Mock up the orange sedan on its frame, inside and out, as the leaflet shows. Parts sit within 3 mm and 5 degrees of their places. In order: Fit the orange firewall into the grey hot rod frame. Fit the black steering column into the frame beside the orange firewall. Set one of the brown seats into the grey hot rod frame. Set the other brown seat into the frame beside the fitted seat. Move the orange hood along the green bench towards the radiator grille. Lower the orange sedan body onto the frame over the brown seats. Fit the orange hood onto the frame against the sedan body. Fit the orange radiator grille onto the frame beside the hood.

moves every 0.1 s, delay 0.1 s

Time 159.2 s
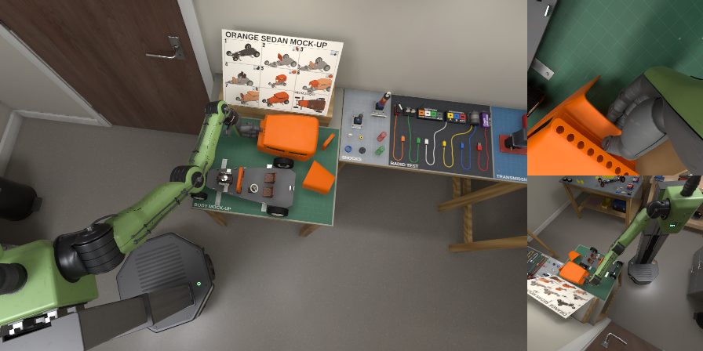C575 R495821379595531499469595500013t515533625i524560625m506560625r490541566e437769316

Rt500506500i500496500
Rt500506500i500496500m500494500
Rt500506500i500496500m500494500
Rt500501499i500496500m500499499
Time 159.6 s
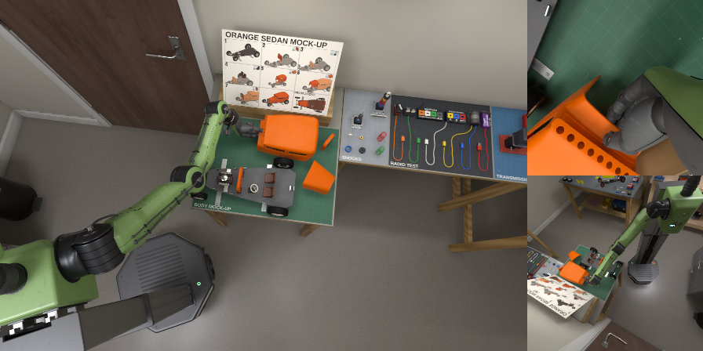C575 R495821379595531499469595500004t515538625i524557625m506556626r490541566e437769316

Rt500500499i500495500
Rt501509497i499498499m500495497r500500499
Rt501516496i498496498m499491497r500500497
Rt502520493i498494496m499490496
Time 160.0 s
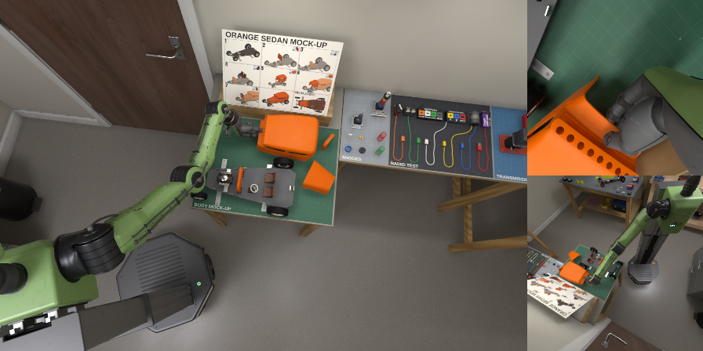C575 R495821379595531499469595500001t515539625i523555626m507555626r490541565e437769316

Ri499493496m499490495r500500497
Ri499492497m499489495r500500497
R500500500500501500500t502517494r500500497
Rr500500497
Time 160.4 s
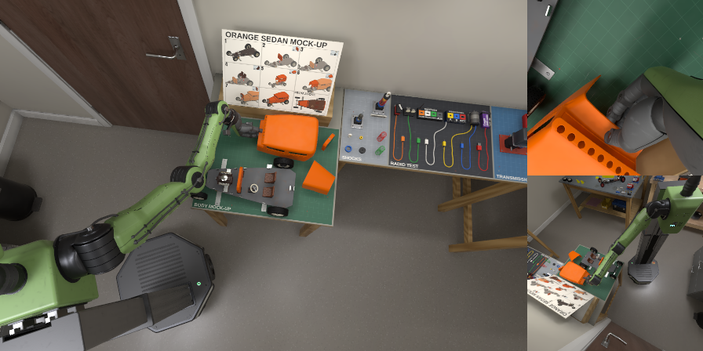C575 R495821379595531500469595500000t515541624i524555625m506555626r490541561e437770316

hold
Rr500501497
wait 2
R501492500500500499500r500501498
R502482500500500498500
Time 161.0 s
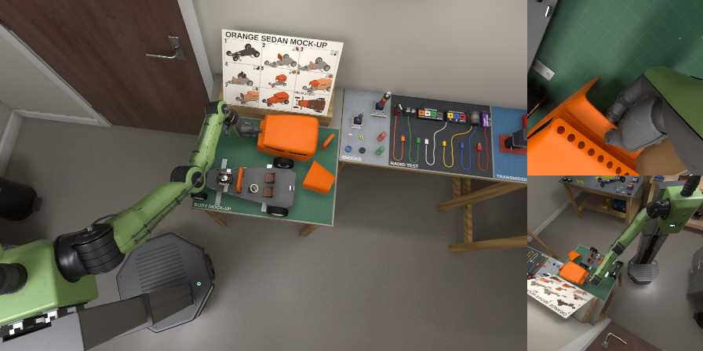C575 R495821379595531499469595501000t515540625i524555625m506555626r490542557e437769316

R504472500500500496500
R506465499500500495500
R510458498500500495500
R513454497500500494500
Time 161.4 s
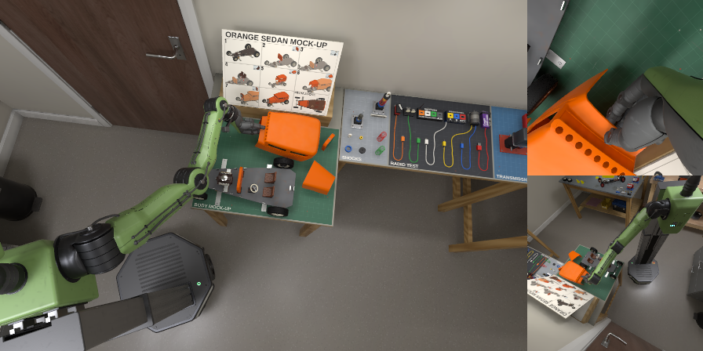C575 R497810379596526499474596501000t515541625i524554625m506554626r490542556e440769314

R513452498500500495500
R510453498500500496500
R505455498500500497500t501518493m500493497r499501500
R501458498
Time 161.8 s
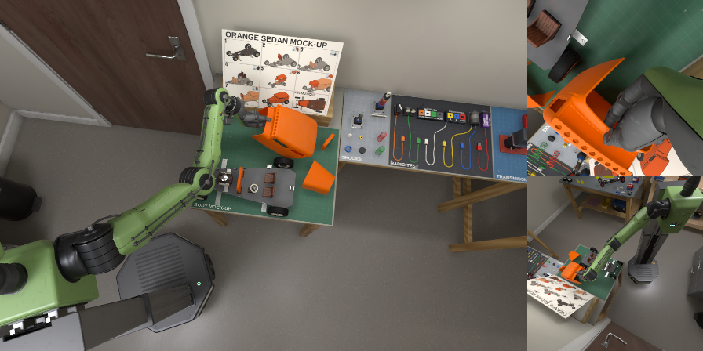C575 R503788379598520500480598500000t516539625i524554625m505553625r490543556e447762313

R502461496500500498500
R504466494500500497500
R507472492499500496500
R509477491499500496500
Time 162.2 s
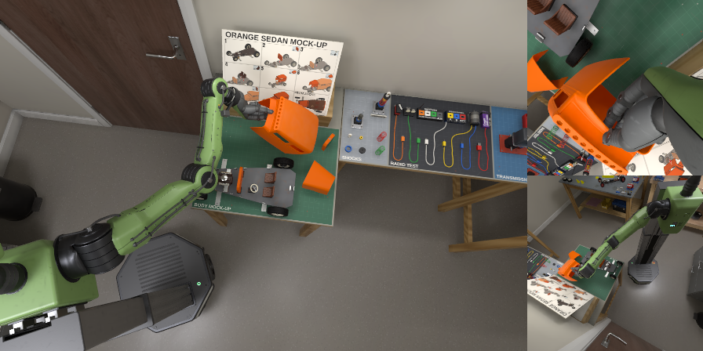C575 R504773378599517500483599500000t516539625i524554625m506553626r489543556e450757313

R510482491499500496500
R509486492499500497500
R507488493499500497500t499519492
R504491495499500497500
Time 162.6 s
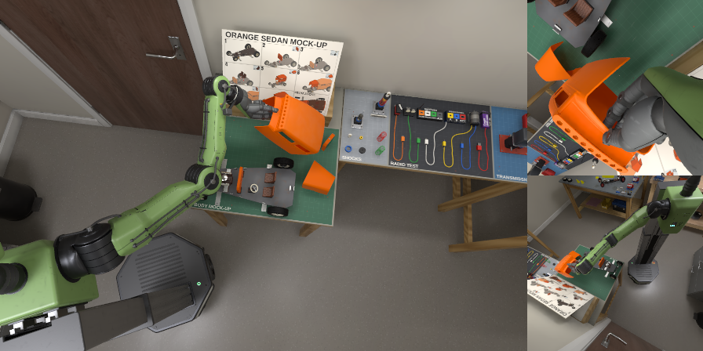C575 R508766375599513499487599499000t516539625i524555625m506554626r489543556e452755312

R502495497
hold
hold
hold
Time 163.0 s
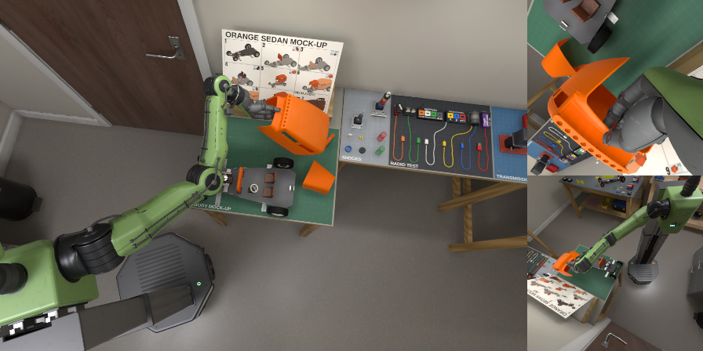C575 R509763374599512499488599498000t516539625i524555625m506554626r489543556e453754312

Rt498519493
R499499498
hold
R499499498
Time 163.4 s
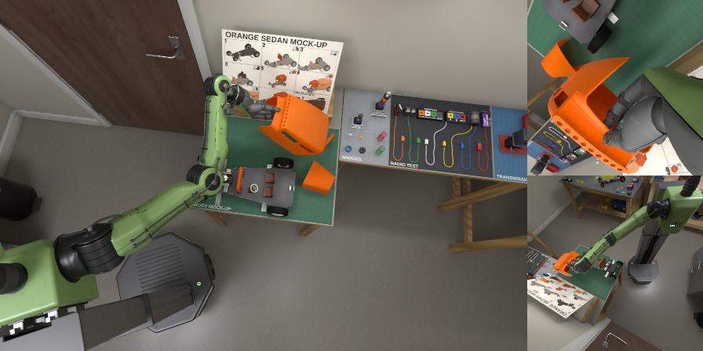C575 R509764374599512499488599498000t516539625i524555625m506554626r489543556e453754312

hold
hold
R500497498
R500492498e501493499
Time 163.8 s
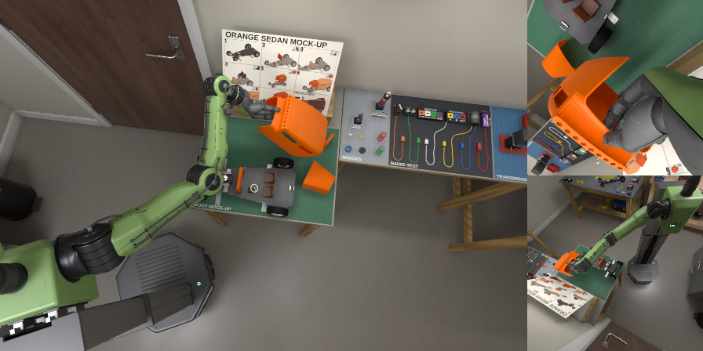C575 R509763374599512499488599498001t515539625i524555625m506555627r489543556e453754312

R499484499e500485499
R499477499e500479499
R499473498e501477500
R499473498e501477500
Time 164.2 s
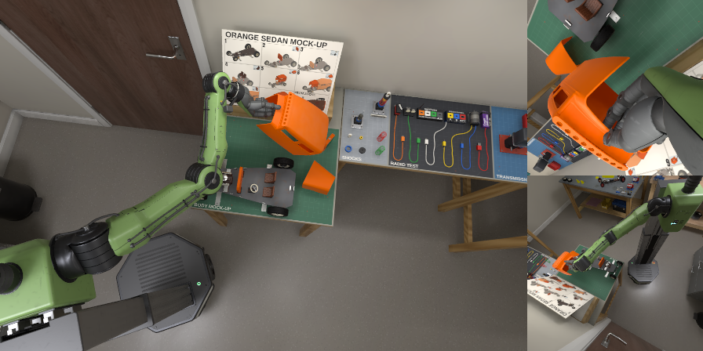C575 R509757374599512499488599498001t515539625i524555625m506555627r489543556e454748312

R499476499e501478499
R499477499e500478499
R499477499e501478499
R499477499e501478499
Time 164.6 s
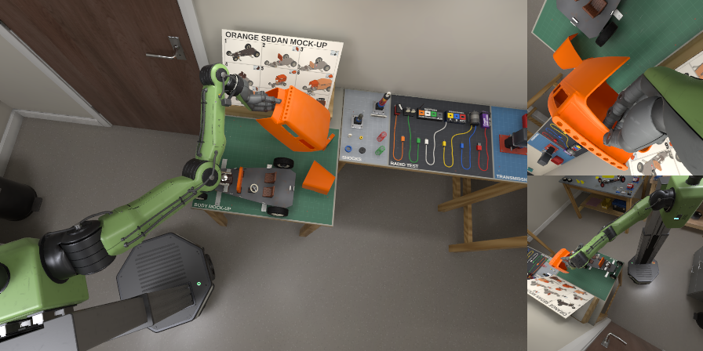C575 R509747374599512499488599498001t515539625i524555625m506555627r489543556e454738312

R499480498e500479499
R499485498e500483499
Re500491499
R500498499
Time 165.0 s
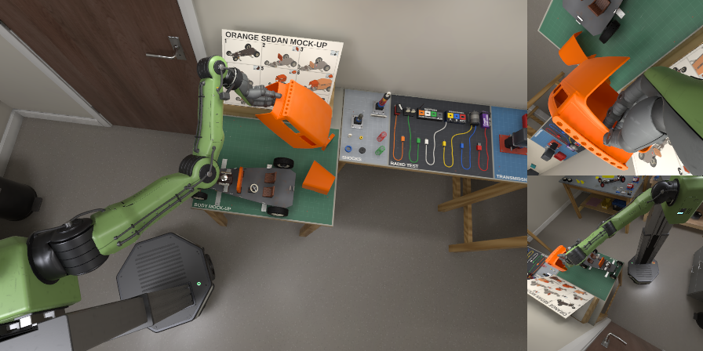C575 R509738374599512499488599498001t515539625i524555625m506555627r489543556e453729312

Rt498519493m500490495
hold
hold
hold
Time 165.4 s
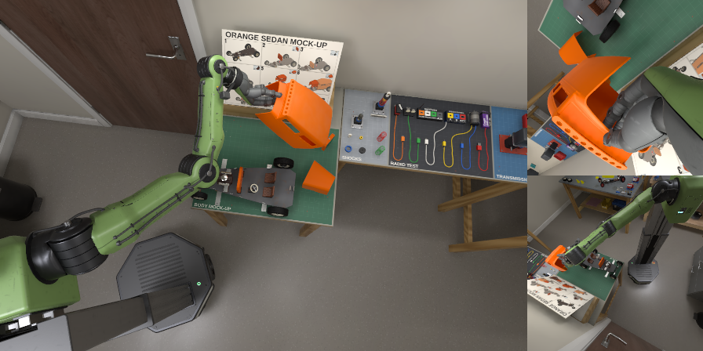C575 R509738374599512499488599498001t515539625i524555625m507555627r489543556e453729312

B494500495
B482500485
B469501473
R503497491 B457502462
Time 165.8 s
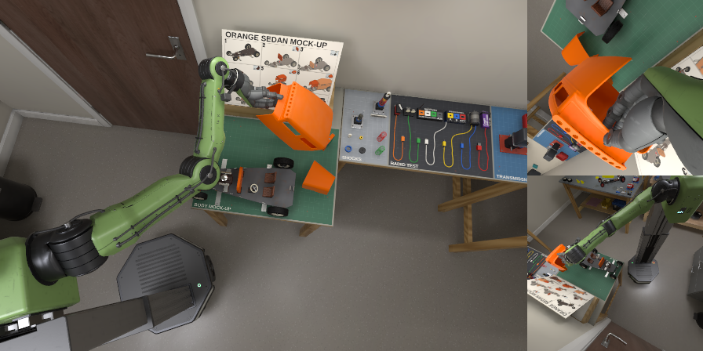C575 R513739368599511497489599498002t515538625i524555625m507555626r489543556e458729301

R504496490500501499500 B447502454
Re501499499 B441503450
R498498497500500499500e501503500 B438503448
Rt500520492i498493497e501507500 B438503449
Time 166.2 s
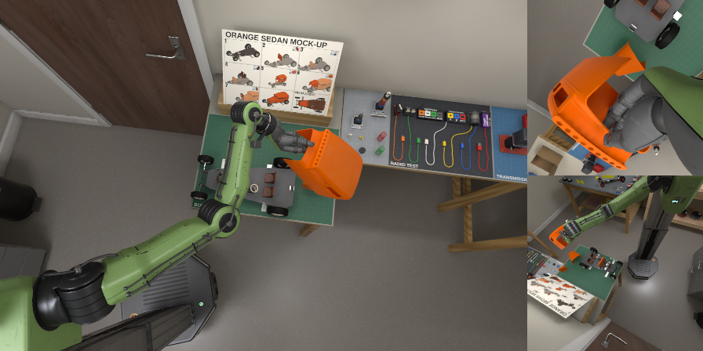C575 R538738319598511482488599500002t514538625i524555625m507555627r489543556e474727262

Re501506500 B441503452
Re502505500 B447502456
Re501505500 B457502465
Re501505500 B468501474
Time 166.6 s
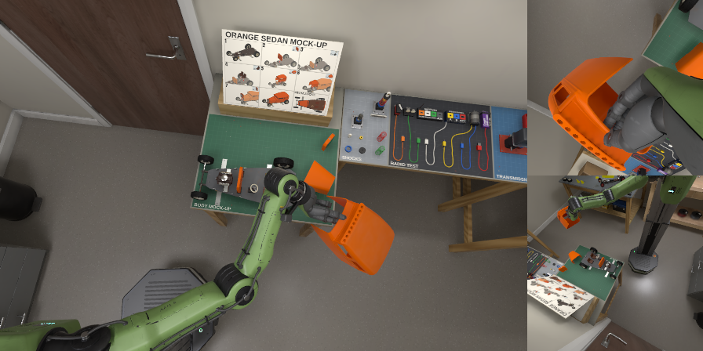C575 R555738270594511469488599501001t514539625i523555625m508555627r489543556e483727224

Re501506500 B482501485
R497500506e501505501 B494501498
Rt502519493m498489494e501506500 B500500512
R498500504499500499500 B501500528
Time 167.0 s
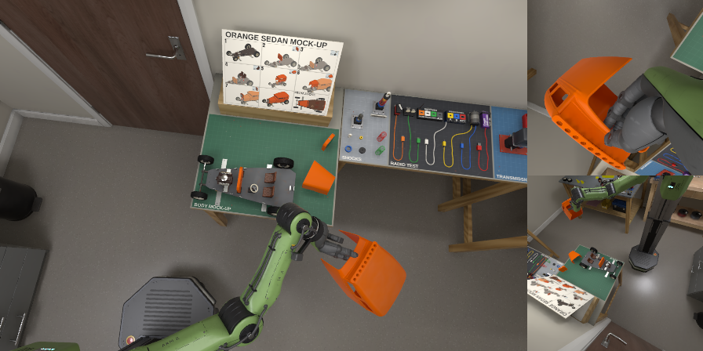C575 R558738255593512466489599502001t514539625i523555625m508555627r489543556e484728217

R498499500 B500500544
R497499498 B500500556
R496498499 B500501565
B500501570
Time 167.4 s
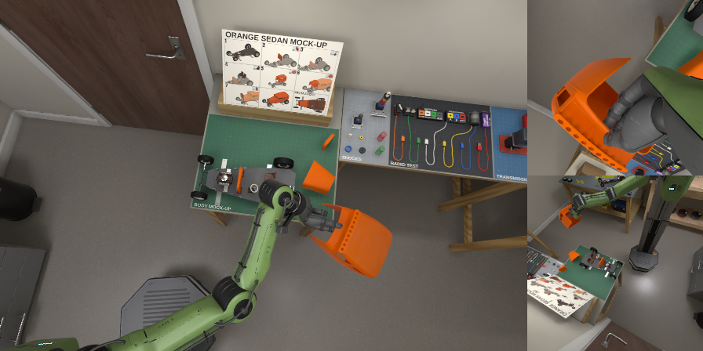C575 R543738283597511479488599500002t515539625i523556625m507555626r489543556e475728236

B500501571
B500501569
B500501562
B499501552
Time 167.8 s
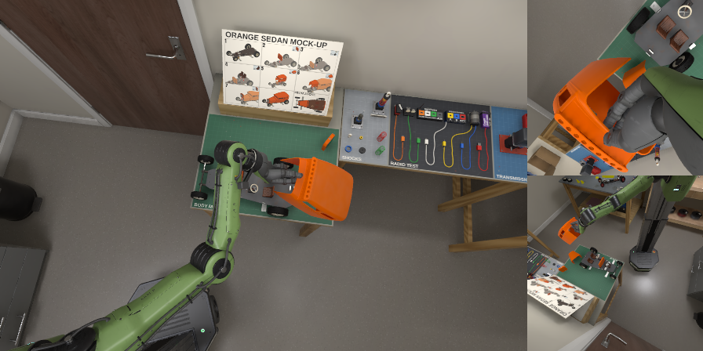C575 R519739314599511498489599498002t515539625i523556625m507555626r489543556e463728252

B499501539
R501499498 B500501524
R502499498
R503499498
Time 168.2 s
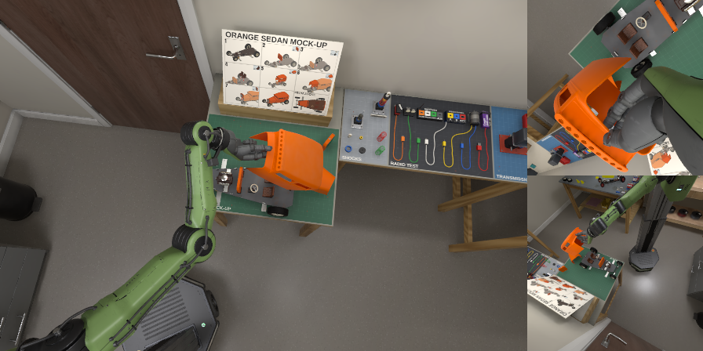C575 R500738331599511510489599497002t515539625i523556625m507555626r489543556e452728263

hold
hold
hold
hold
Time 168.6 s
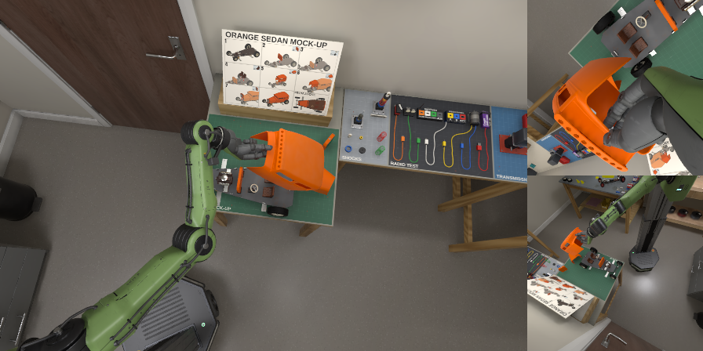C575 R501738331599511509489599497002t515539625i523556625m507555626r489543556e453728263

hold
hold
hold
R499506499 B500500500
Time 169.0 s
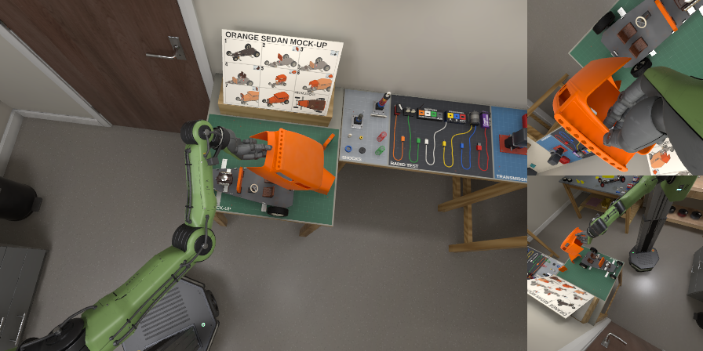C575 R501738331599511509489599497002t515539625i523556625m507555626r489543556e453728263

R499515498500501499500
R498524497500501498500
R498531495500501497500
R498536494500501497500
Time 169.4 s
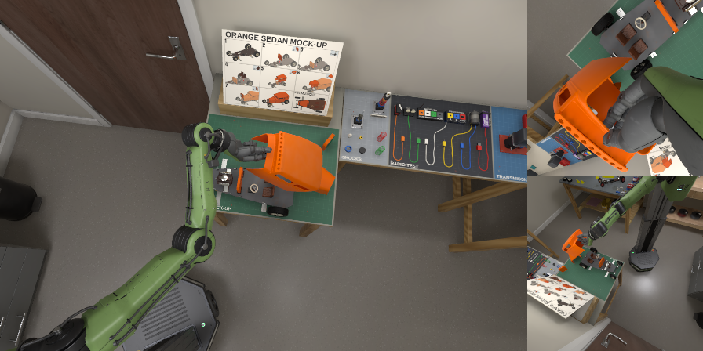C575 R501744331599510509490599497002t515539625i523556625m507555626r489543556e452731262

R498537493501501498500
R498534493501501498500
R498530493
R499526494501500499500
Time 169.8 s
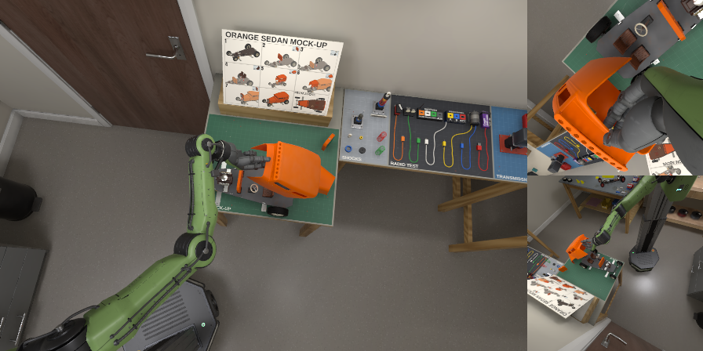C575 R500760328599508507492600498002t515539625i523556625m507555626r489543556e452737258

R500523495
R500520496501500499500
R500516496
R500512497501500499500
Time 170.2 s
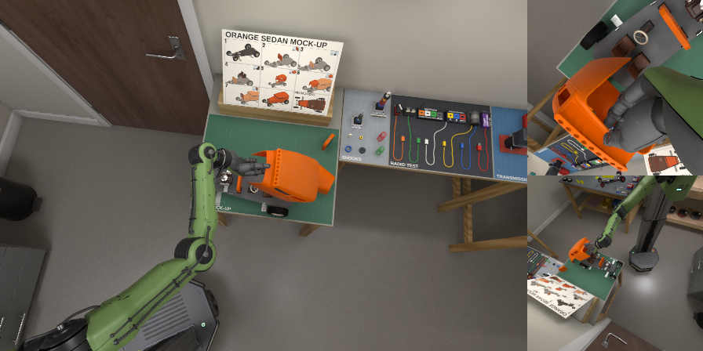C575 R500771326599508508493600500002t515539625i523556625m507555626r489543556e451742255

R500508498
R500504499
Re500500500
Re499496500
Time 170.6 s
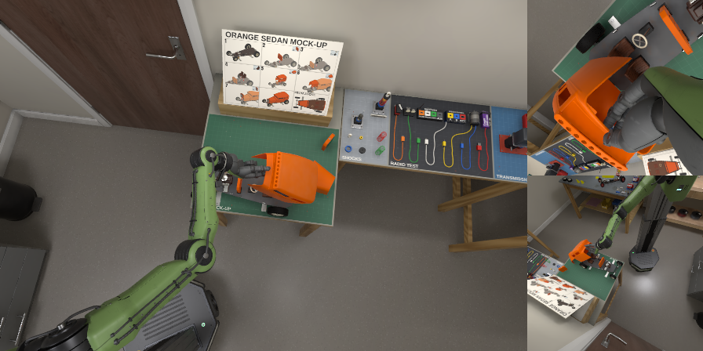C575 R501775326599507508492600500002t515539625i523556625m507555626r489543556e451744254

Re499491499
Re499493498
Re499493498
R499499499
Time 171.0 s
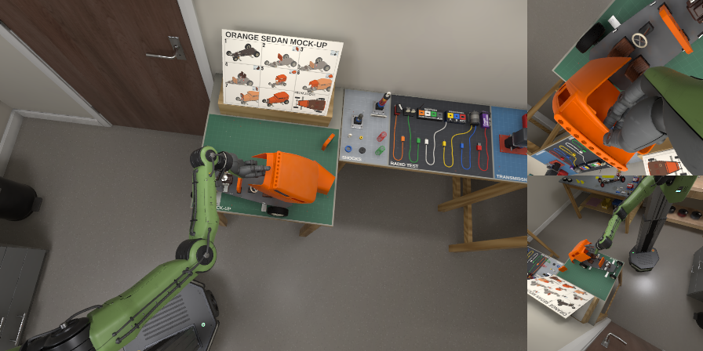C575 R501775326599507508493600500002t515539625i523556625m507555626r489543556e451744255

hold
R500499499499500499500
R502498499498499499500
R503497499
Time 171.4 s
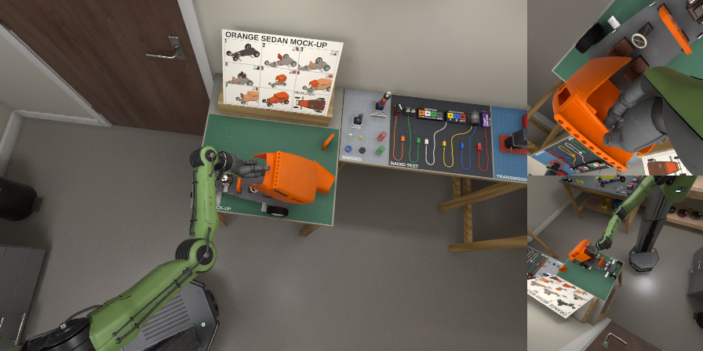C575 R500775326599508508492600500002t515539625i523556625m507555626r489543556e451744255

R503497498498500499500
R502497498498500499500
R502498499
R501498499499499498500
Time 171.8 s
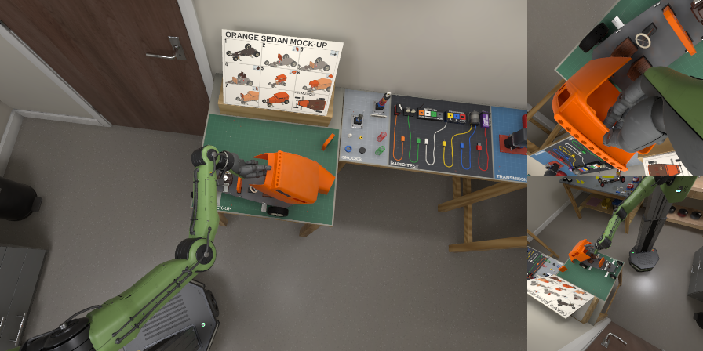C575 R502774326599508509492600497002t515539625i523556625m507555626r489543556e451744255

hold
hold
R500500498500501499500
R500502498
